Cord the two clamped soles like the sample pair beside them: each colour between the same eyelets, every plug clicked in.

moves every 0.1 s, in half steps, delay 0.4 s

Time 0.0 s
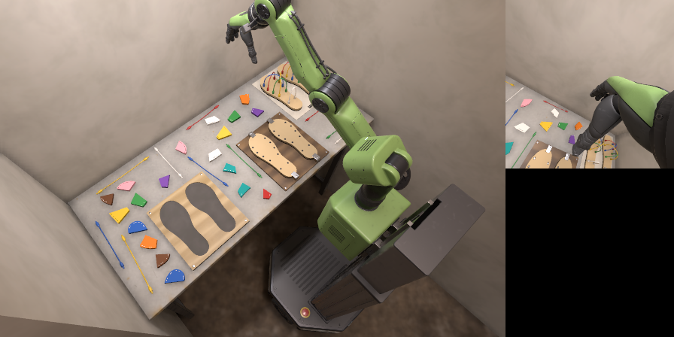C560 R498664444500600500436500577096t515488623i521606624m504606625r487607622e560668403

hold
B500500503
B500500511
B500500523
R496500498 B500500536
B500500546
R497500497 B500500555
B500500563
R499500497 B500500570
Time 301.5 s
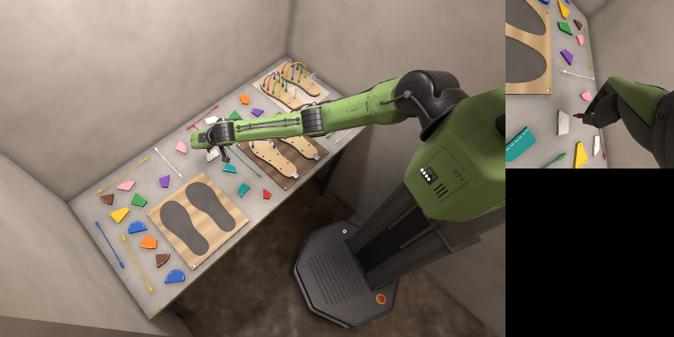C560 R463752416509590543400508505000t515538625i516553626m506545566r490542559e555696402

hold
hold
hold
hold
hold
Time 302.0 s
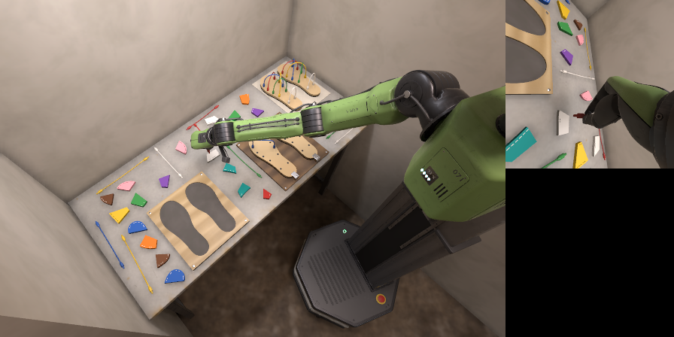C560 R463752416509590543400508505000t515538625i516553626m506545566r490542559e555696402

hold
hold
hold
hold
R505504504501498503500
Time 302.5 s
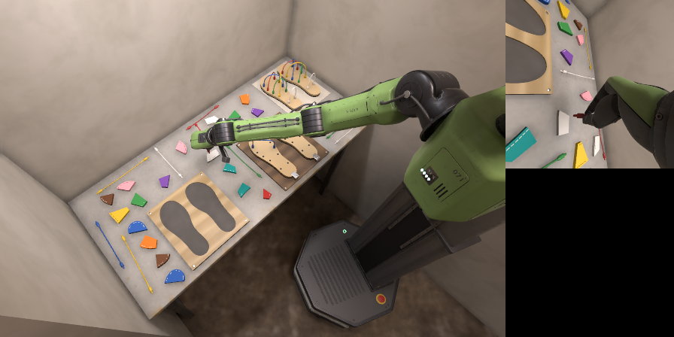C560 R463752416509590543400508505000t515538625i516553626m506545566r490542559e555696402

R513512510505492504500
R525520523507484510500
R535526534509478513500
R543528540510474516500
R546524539509470518500
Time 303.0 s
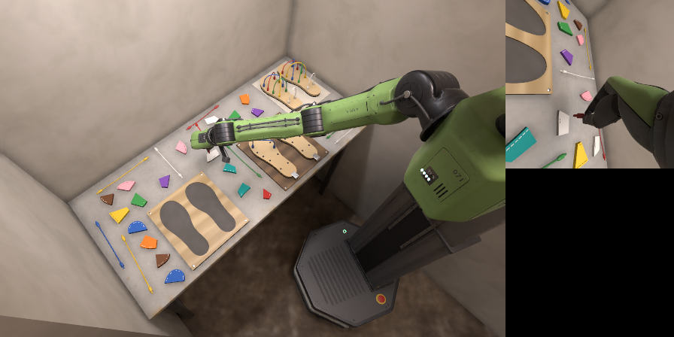C560 R464753416508590544400507503000t515538625i516553626m506545566r490542559e557697403

R547516537509466518500
R546512534509466515500
R547508531508466512500
R546502528506464511500
R547498526505464509500
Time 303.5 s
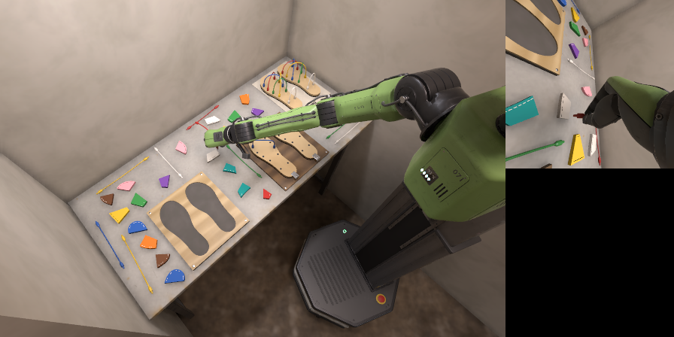C560 R473759426485585551402494481000t515538625i516553626m506545566r490542559e575697418

R547496526504464506500
R547496526502464505500
R548494524501464503500
R548492524502462501500
R548490524503462499500
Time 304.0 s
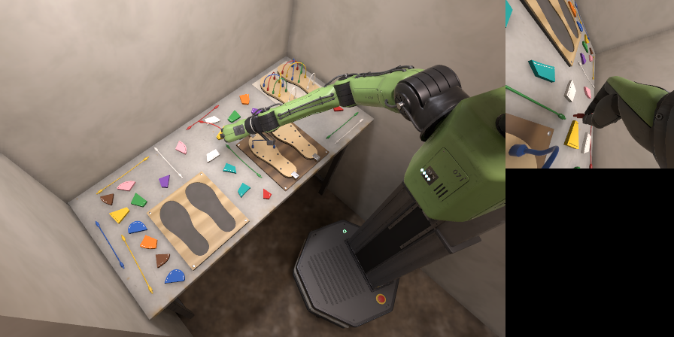C560 R484760433460579546415487449000t515538625i516553626m506545566r490542559e588687433

R550488525503464497500
R553488524504464495500
R557488524504462495500
R559488525505462494500
R561488526505464494500
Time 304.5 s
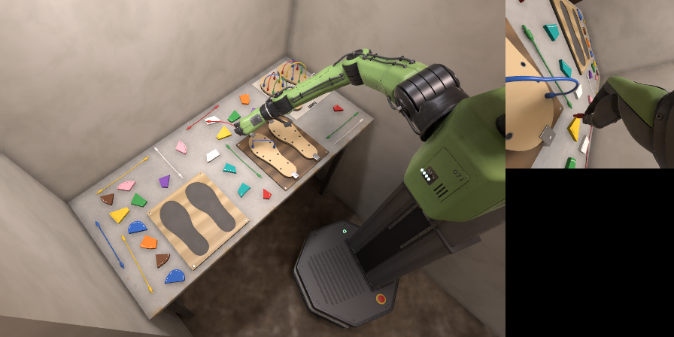C560 R496758440446578531437487423000t515538625i516553626m506545566r490542559e592674443

R562488524505464494500
R566488524504464495500
R570488526504464495500
R575488524504464495500
R578486521504462495500
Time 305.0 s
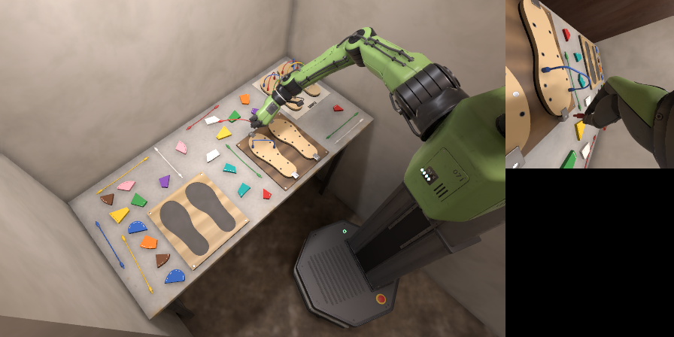C560 R512755446442580515466494406000t515538625i516553626m506545566r490542559e591662449

R583486521503462497500
R586484520501464498500
R578486516501470498500
R563486512500476500500
R543490507500482500500
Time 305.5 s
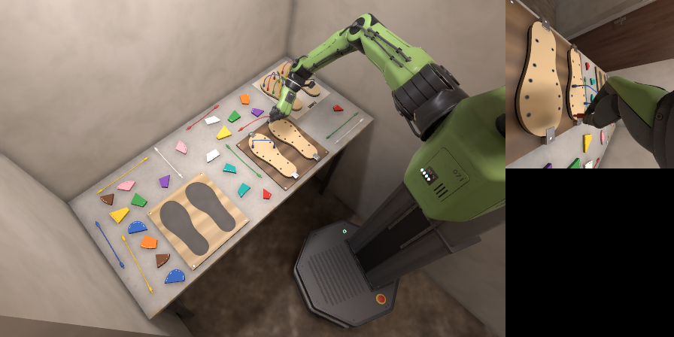C560 R531752451442582498500498400000t515538625i516553626m506545566r490542559e591654452

R527494504500490500500
R513496501
R503498499
hold
R499500497500500500500
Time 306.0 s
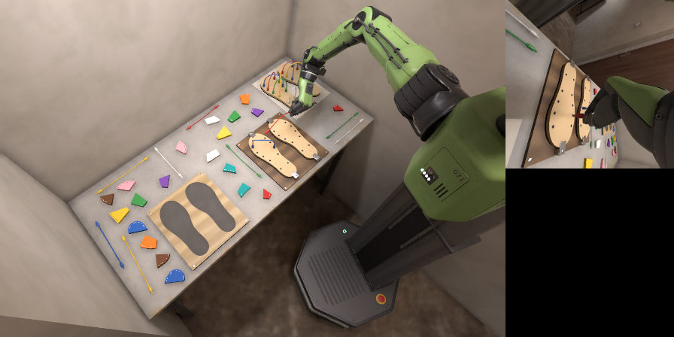C560 R548749455444582486523499403000t515538625i516553626m506545566r490542559e593650453

hold
hold
hold
hold
hold
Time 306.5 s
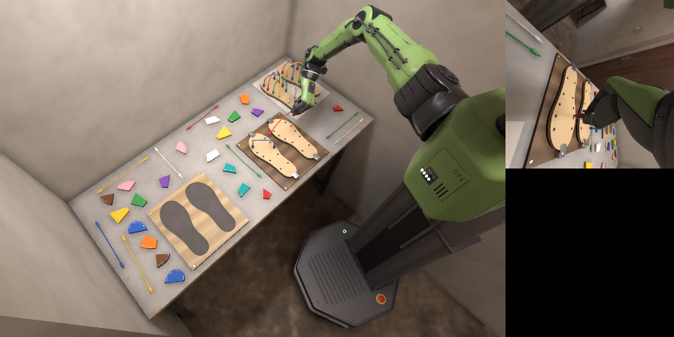C560 R549749455445582485524498403000t515538625i516553626m506545566r490542559e593650453

hold
hold
hold
R498500508497506505500
R498500514495512511500
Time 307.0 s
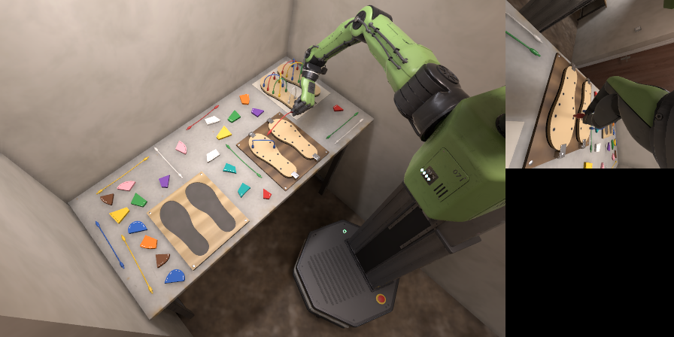C560 R549749455445582485524498403000t515538625i516553626m506545566r490542559e593650453

R498504519490518517500
R501508518487524523500
R504516511485526524500
R507522503483524523500
R510530492481524522500
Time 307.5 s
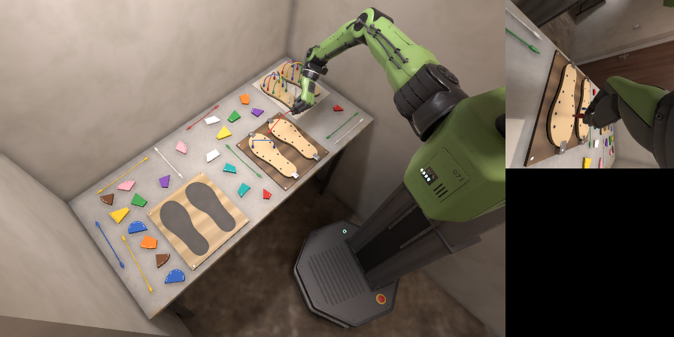C560 R548749457440578486519497402000t515538625i516553626m507545566r490542559e597655452

R510534483481524522500
R509538480486522516500
R506538483491520509500
R502530490496516505500
R500520496499510502500
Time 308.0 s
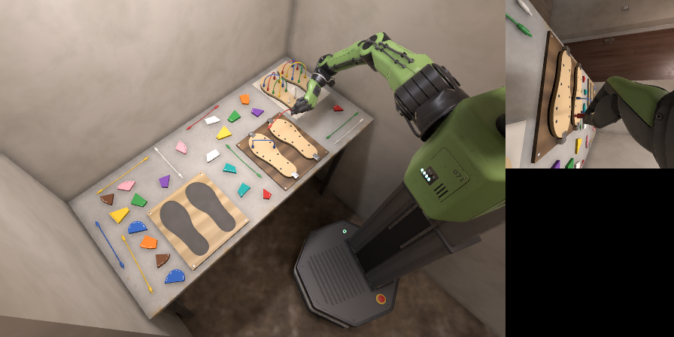C560 R549754458422562490498482402000t515538625i516553626m506545566r490542559e605675443

R501512498501506498500
hold
hold
R500500500
hold
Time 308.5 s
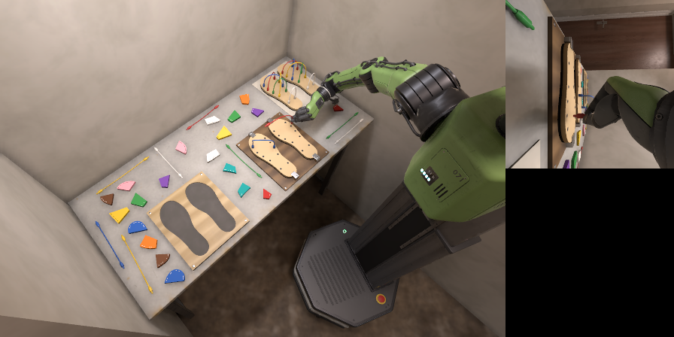C560 R550761455417556498486476404000t515538625i516553626m506545566r490542559e606684437

hold
hold
hold
R500498500
hold
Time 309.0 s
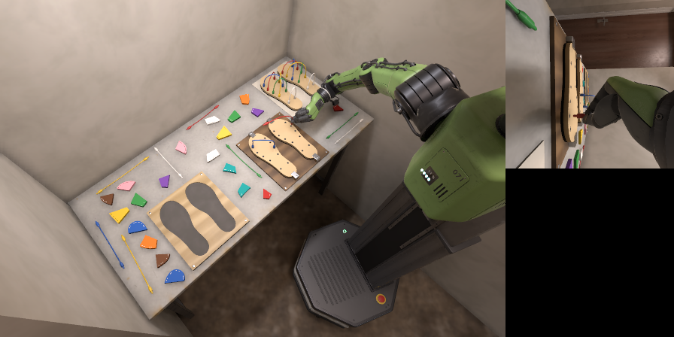C560 R550762455418557499485476404000t515538625i516553626m506545566r490542559e606684437

hold
hold
hold
hold
hold
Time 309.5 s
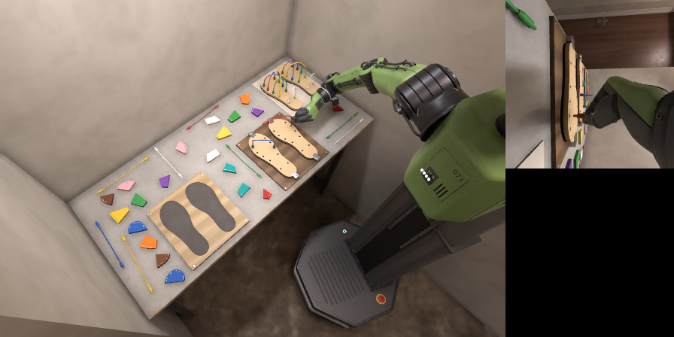C560 R550762455418557499485476404000t515538625i516553626m506545566r490542559e606683437

hold
hold
hold
hold
R501506498498504504500
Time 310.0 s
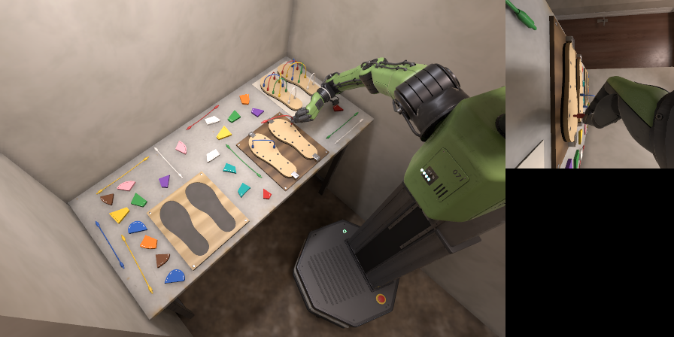C560 R550762455418557499485476404000t515538625i516553626m506545566r490542559e606683437

R501512498496510505500
R501512498
R499508497500504500500
R498506499500504500500
R500504500
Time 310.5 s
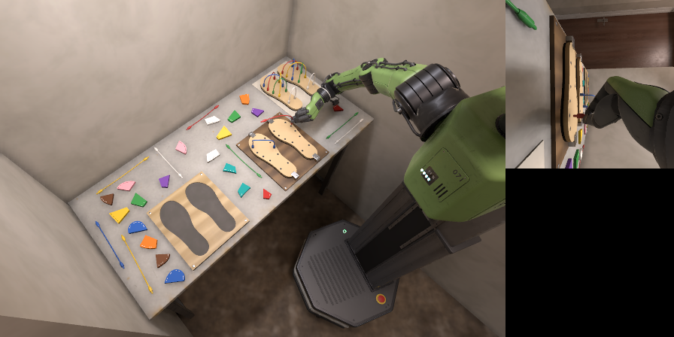C560 R550763455417556500483475405000t515538625i516553626m507545566r490542559e605686435

hold
hold
hold
hold
hold
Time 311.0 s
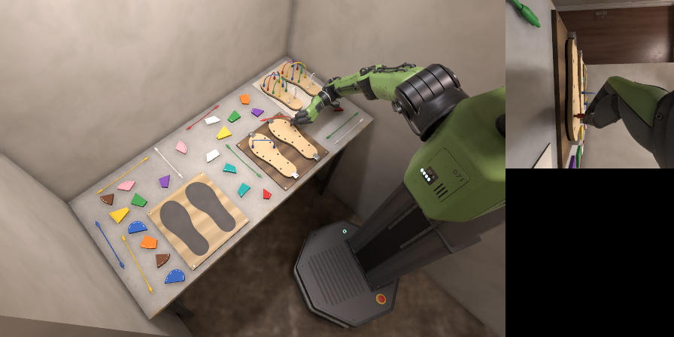C560 R550764455417555503480474406000t515538625i516553626m506545566r490542559e605688434

hold
hold
hold
hold
hold
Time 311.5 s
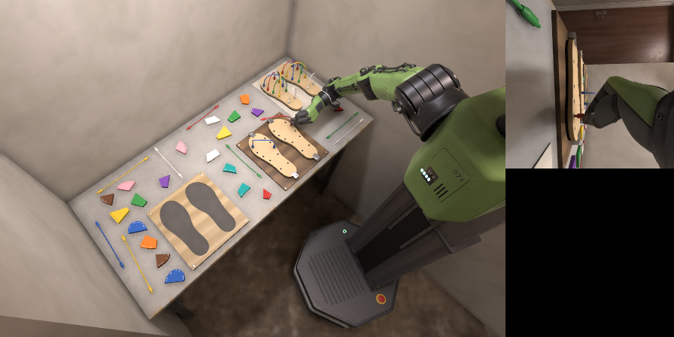C560 R550764455417555503480474406000t515538625i516553626m506545566r490542559e605688434

hold
R497500503500498485500
R495496502501494470500
R495494502499496464500
R496494500497500463500
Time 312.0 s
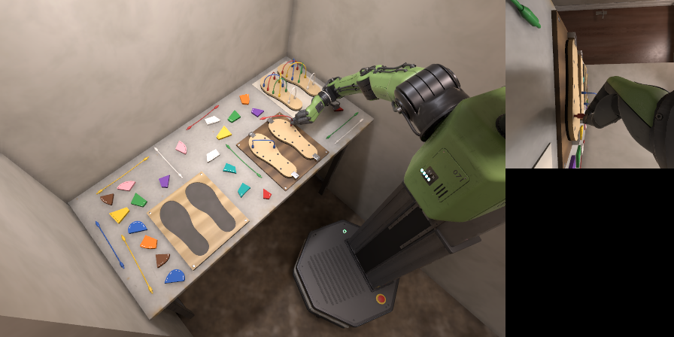C560 R550764455417555503480474406000t515538625i516553626m506545566r490542559e605688434

R495494497500502462500r500500501
R495496496500504462500
R495496497499510464500
R494496499498514466500t501510497i502489496r500500499
R494498499497516468500i502488496m500500499
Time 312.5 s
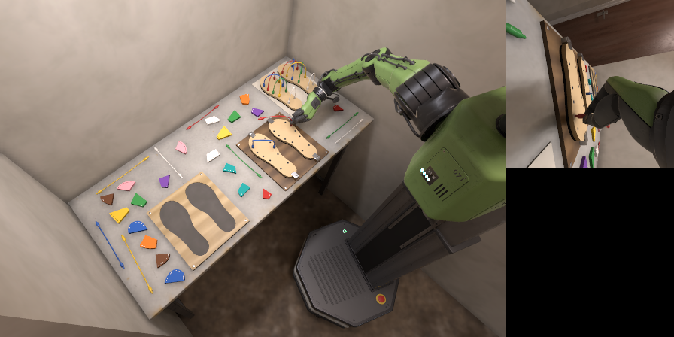C560 R550764456435576500476479405000t515538625i516553626m506545566r490542559e607673444

R496498498496520470500
R496498498494522471500
R496498500493524472500
R496500500494526475500m500499501
R496500500495526478500r500500501
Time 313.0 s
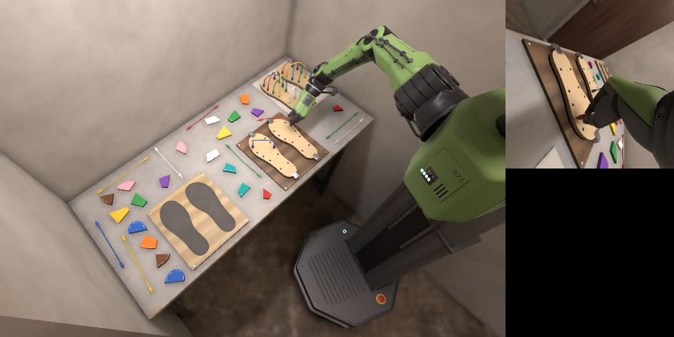C560 R549764455462592504460488409000t515539625i516554626m507545566r490542559e602661450

R498500499495518487500
R500502500498508495500
hold
hold
hold
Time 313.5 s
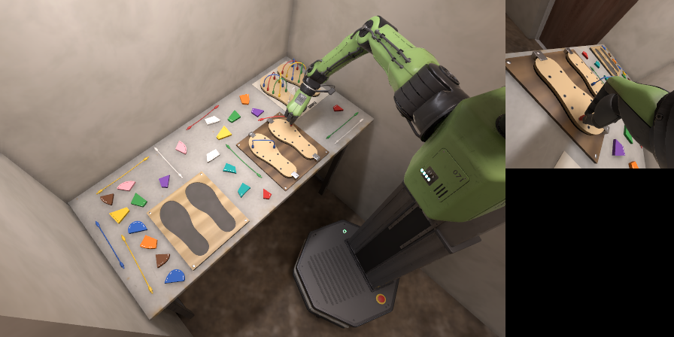C560 R549764455485599505439495421000t515538625i516553626m507544566r490542559e598657451

hold
hold
hold
R502504501499502502500
R504506502499504502500
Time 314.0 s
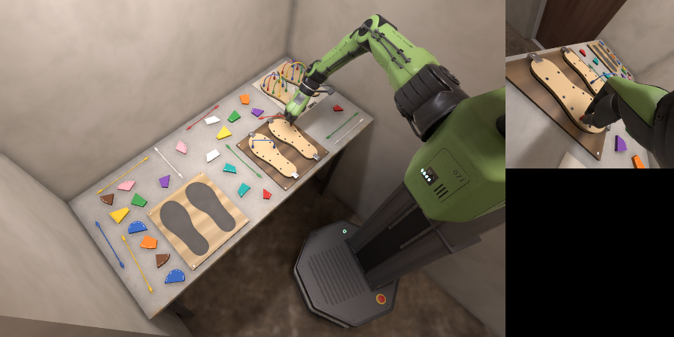C560 R549764455486599505438495422000t515538625i516553626m507544566r490542559e598657451

hold
R502504501500502500500
hold
hold
hold
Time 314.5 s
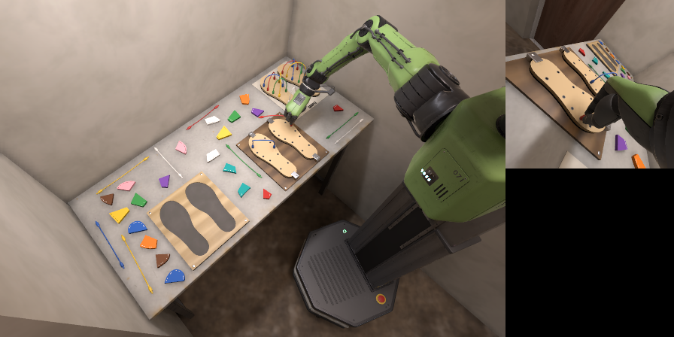C560 R549764455486599504436494423000t515538625i516553626m507544566r490542559e599657451

hold
hold
hold
R501506498500502500500
R499508497500504500500
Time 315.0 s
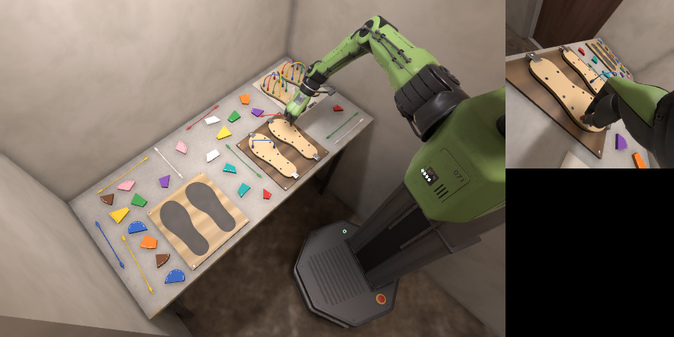C560 R549765455486599505436495424000t515538625i516553626m507544566r490542559e599657451

hold
hold
hold
R501508503499502502500
R501510503499504502500
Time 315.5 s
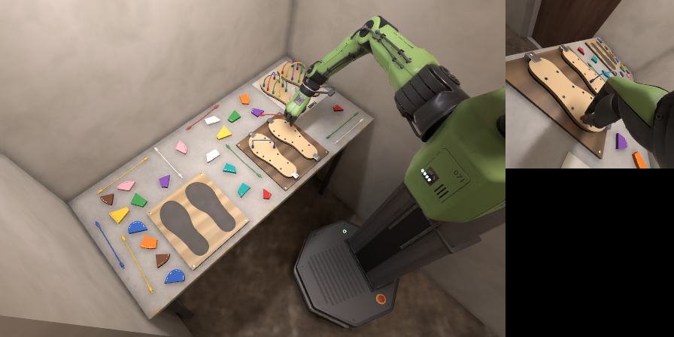C560 R549765455487599505434495425000t515538625i516553626m507544566r490542559e599658451

R502508501500504500500
hold
hold
hold
hold
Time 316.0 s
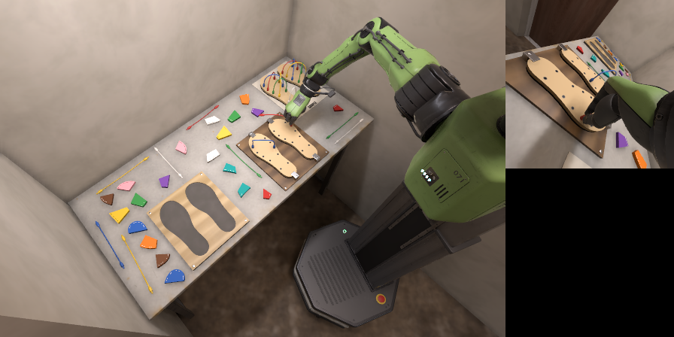C560 R548766455486599505433494426000t515538625i516553626m507544566r490542559e600659451

R502504501
R502504501499502502500
R500500500500500500500
R497496501498498499500
R497496501498498499500t500506498i501493498m500500502r500500502
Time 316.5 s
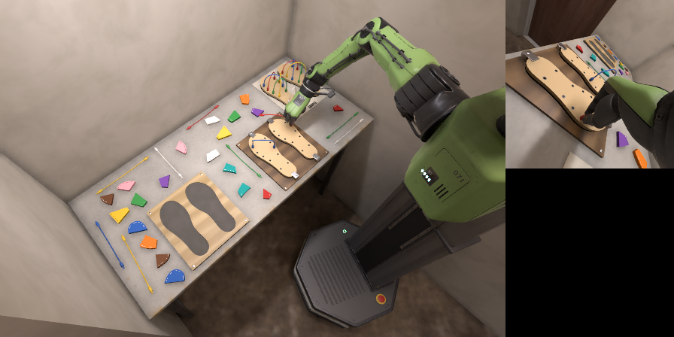C560 R548766455487599505433495426000t515538625i516553626m507544566r490542559e600658451

Rt500499499i500502499m500500505r500499504
Rt500493499i499508499m500500506r500499506
Rt500493499i499511499m500500506r500499505
Rt500494500i499510498
Rt500497500i499505499
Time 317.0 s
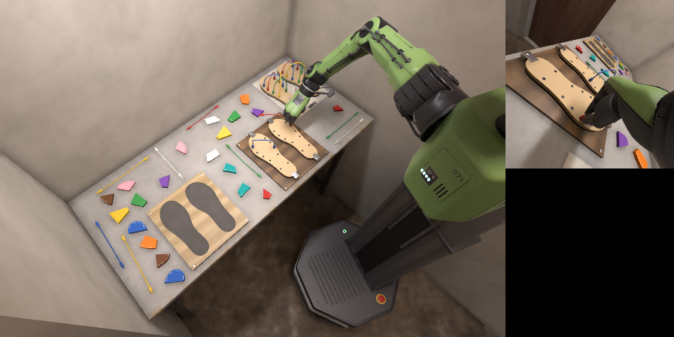C560 R548765455488599504433495426000t515538625i516553626m507544567r490541560e599658451

Ri500501500
Ri500499501
R501498498
hold
hold
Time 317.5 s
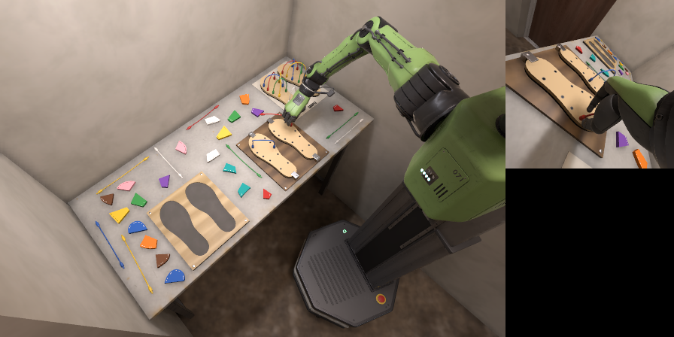C560 R548765455487599504433495426008t515531624i515563625m507544574r490540566e599658451

Rt500501500
hold
hold
R503498497500498500500
R508496493497498497500
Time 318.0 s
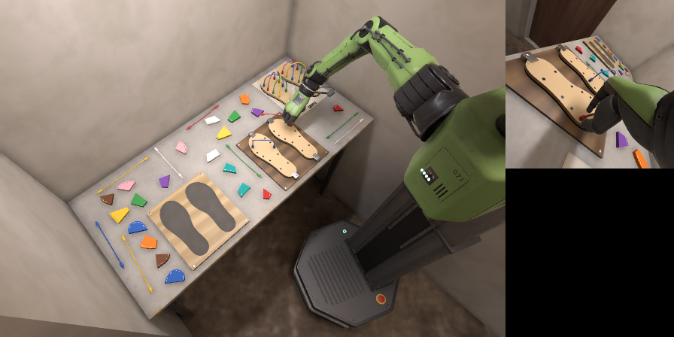C560 R548765455487599504433494426007t515531624i515562626m507544574r490540566e599658451

R512488488494494495500
R518480484488492492500
R519468482482488492500
R518458484478486490500
R514458489477488492500
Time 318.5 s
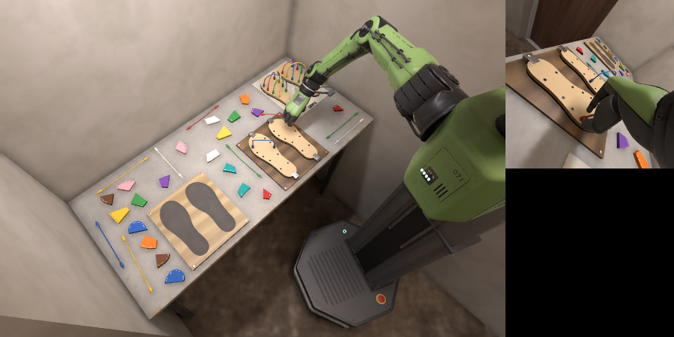C560 R549765454489599502434494425006t515532624i515562626m507544574r490540566e599657451

R510464493481490493500
R507474494489492495500
R504484495493496497500
R503492497
hold
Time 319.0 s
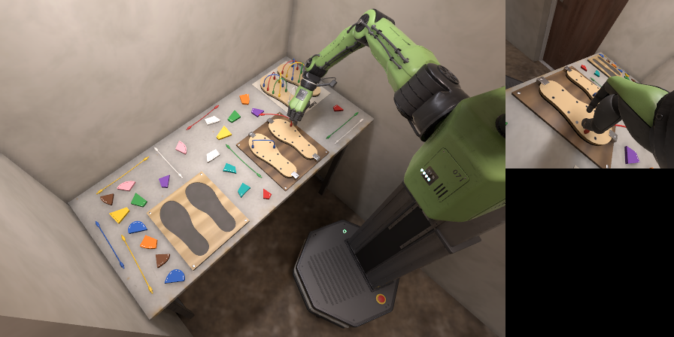C560 R554756450497599484442486420006t515532624i515562626m507544574r490540566e595652452

hold
R476500495501508498500t500498500i500501500
R447502491502516496500
R418502486502526496500
R403500481502534496500
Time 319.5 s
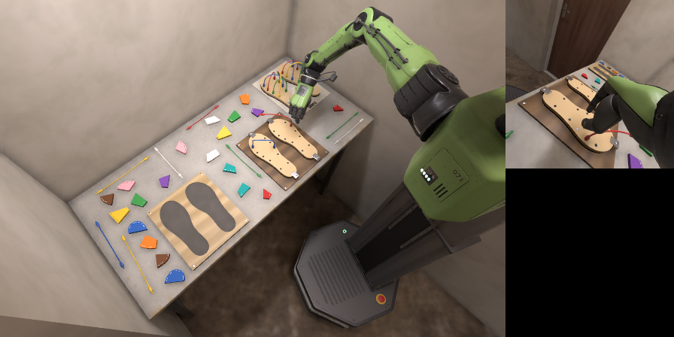C560 R555753449500598480444483419006t515532624i515562626m507544574r490540566e594651453

R398498477499538497500
R401496476497540501500
R409494473497538503500
R415494469494538504500
R421494466493538506500
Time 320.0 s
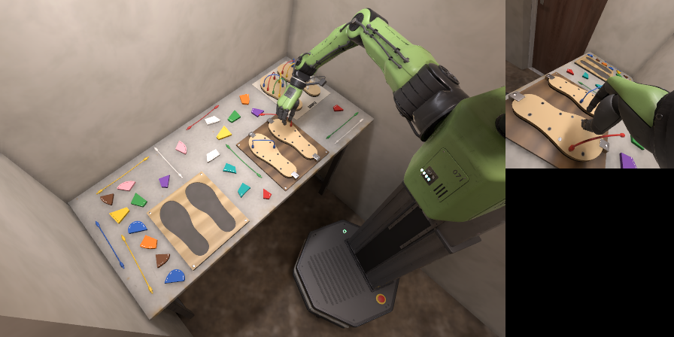C560 R536753446499598480427486433009t515530624i515563626m507544574r490540566e588653452

R426496464492538507500
R433498458492538507500
R441500455492538507500
R448504450490536507500
R455508444490536508500
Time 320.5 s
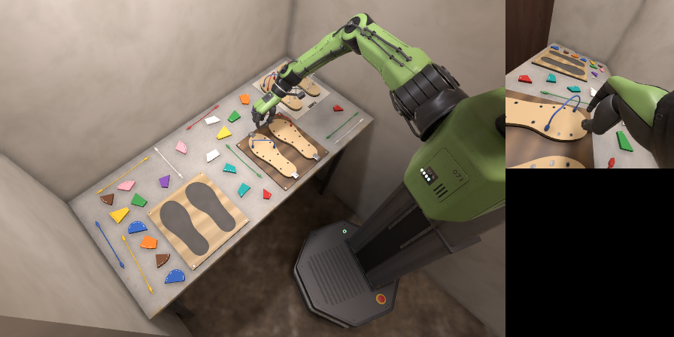C560 R513751438489597477409481463009t515530624i515563626m507544574r490540566e587657450

R461512438492536507500
R464516435493538506500
R468520432493538501500
R468522430494538499500
R468522430494536495500
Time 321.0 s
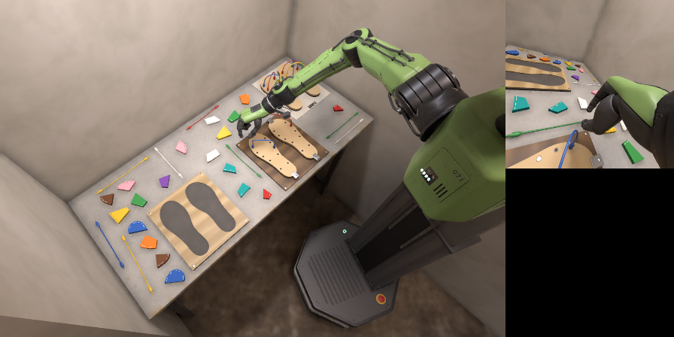C560 R498752425475594475403474497009t515530624i515563626m507544574r490540566e590671445

R468520432491536491500
R465520433488534488500
R465516433487532485500
R462512434485532484500
R460506433484530482500
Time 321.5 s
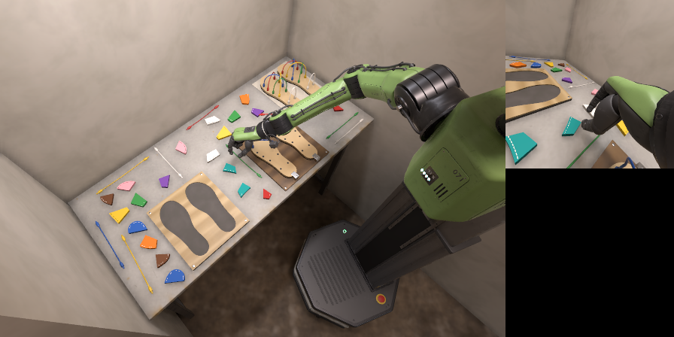C560 R489757407468592479408476532009t515530624i515563626m507544574r490540566e592693428

R460502433484528482500
R459496432482528481500
R457490432481528480500
R457484432481526480500
R457476432482526481500
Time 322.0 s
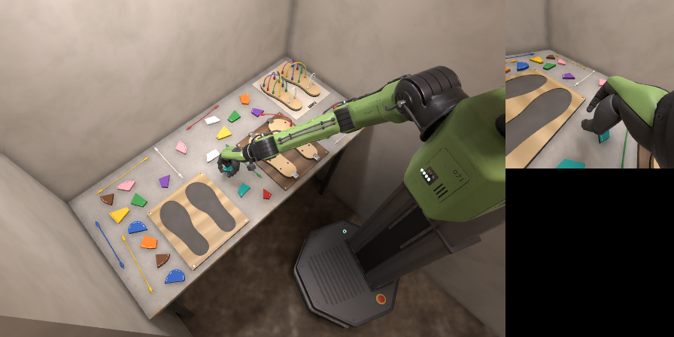C560 R480761389475593475420495560009t515530624i515563626m507544574r490540566e581706406

R458470434482526481500
R464468444485522484500
R473472454489518486500
R483480470492512490500
R491486482495508496500
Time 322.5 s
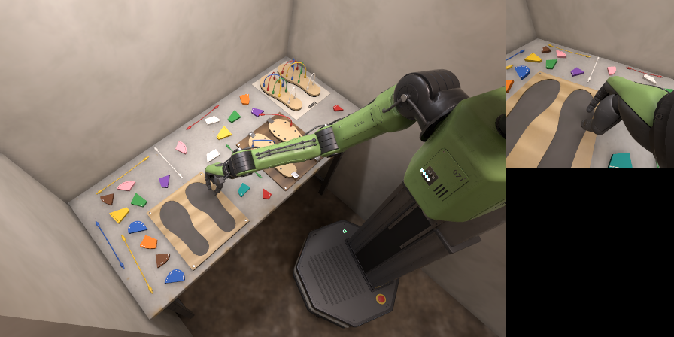C560 R468757370484592464439519577009t515530624i515563626m507544574r490540566e562706386

R496492494
hold
R498500499500500500500
hold
hold
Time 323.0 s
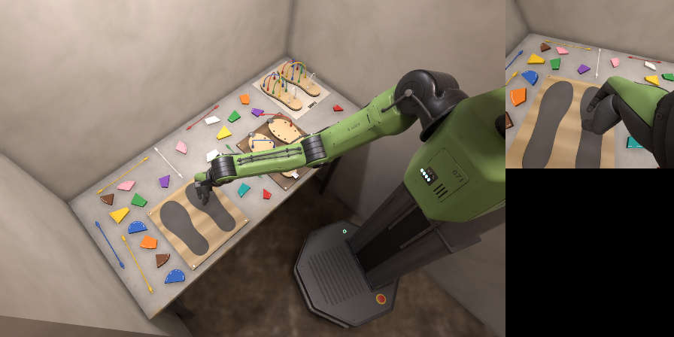C560 R463751361487590458451531581009t515530624i515563626m507544574r490540566e554703379

hold
hold
B500500497
B500500489
B500500476
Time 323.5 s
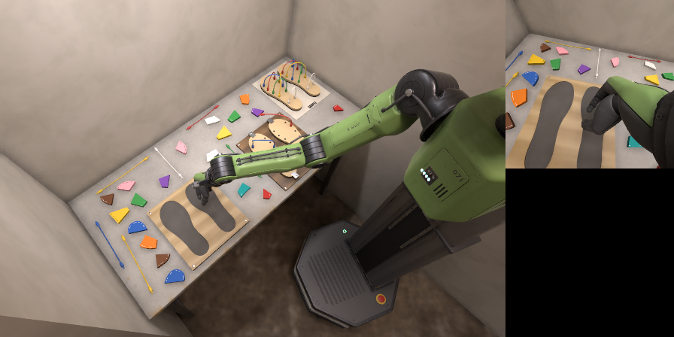C560 R463751360487590458451531581009t515530624i515563626m507544574r490540566e554702378

R501500503 B500500463
R503500503 B500500451
B500500441
B500500434
R500500500 B500500428
B500500424
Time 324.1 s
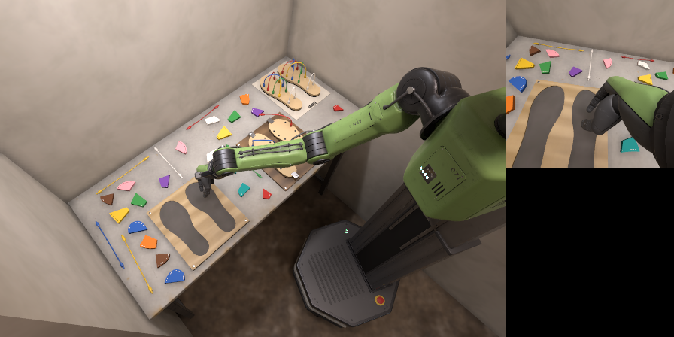C560 R465751374484590459458531585009t515530624i515563626m507544574r490540566e559703386

B500500421
R502498501 B500500422
B500500425
B500500429
R500500500 B500500435
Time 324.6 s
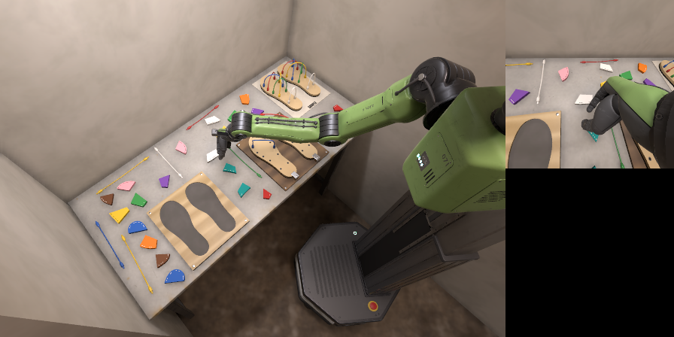C560 R481751416474590465481531593009t515530624i515563626m507544574r490540566e575703404

B500500443
B500500454
B500500465
R498500499 B500500478
B500500490
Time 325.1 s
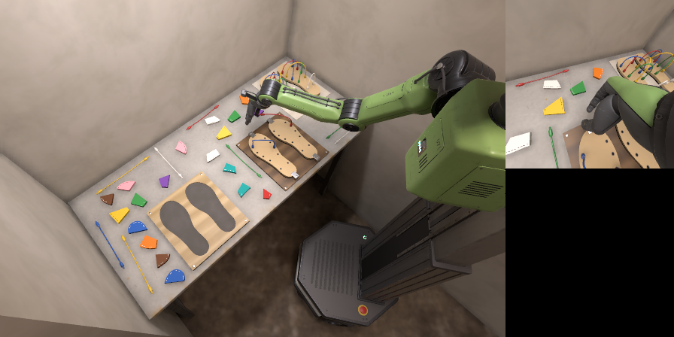C560 R507751452466590473506531595009t515530624i515563626m507544574r490540566e594703416

R497498497
hold
hold
hold
hold
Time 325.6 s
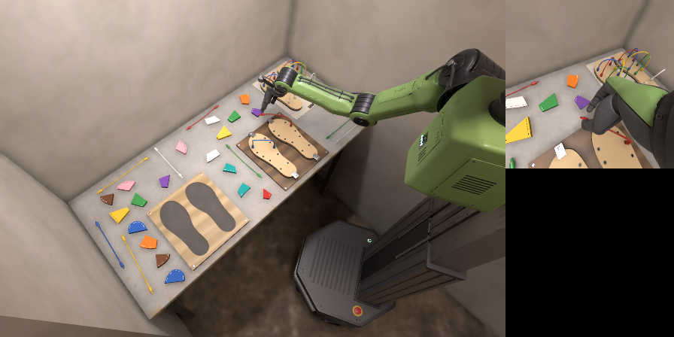C560 R518751464463590476515531594009t515530624i515563626m507544574r490540566e600703418

R505502498498506499500
R512504499495512497500
R516506499493518497500
R516506499493522497500
R513504500493522497500
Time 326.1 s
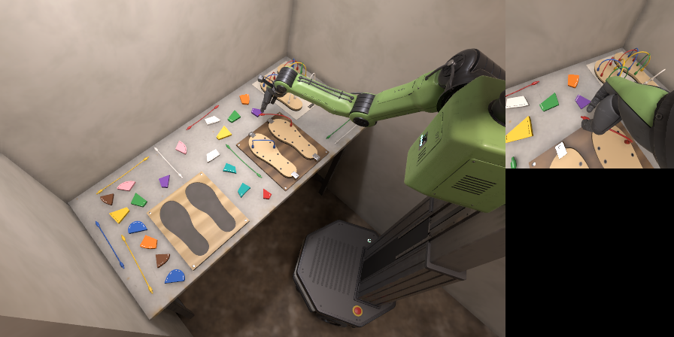C560 R518751463463590476516532593009t515530624i515563626m507544574r490540566e600703418

R511502501495518497500
R506500501496512498500
R503500499496506498500
hold
hold
